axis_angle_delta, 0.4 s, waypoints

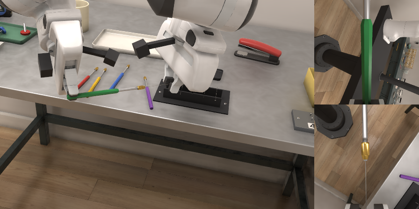R 596 -109 130, -15 19 -97, 79 62 0, 16. L 472 57 135, -64 -51 -58, -45 -37 82, 8. Camera -57 -245 516, 81 20 -56, 29 -95 8

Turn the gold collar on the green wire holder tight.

right position: -2.8 3.5 -0.1; rotation: 0.80 -0.59 0.10 25.7
left position: 0.0 0.0 0.0; gripper: 0.0
